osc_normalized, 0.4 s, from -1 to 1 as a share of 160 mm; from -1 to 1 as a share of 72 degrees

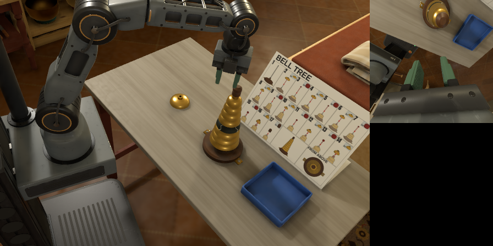R 508 -137 1115, -1 0 -100, 78 -62 -1, 38. Base. Camera 54 -736 1734, 33 58 -74, 91 -41 8

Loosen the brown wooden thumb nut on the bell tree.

[0.371, 0.163, -0.085, 0.001, -0.004, -0.289, 0.20, 0.000, 0.000, 0.000]
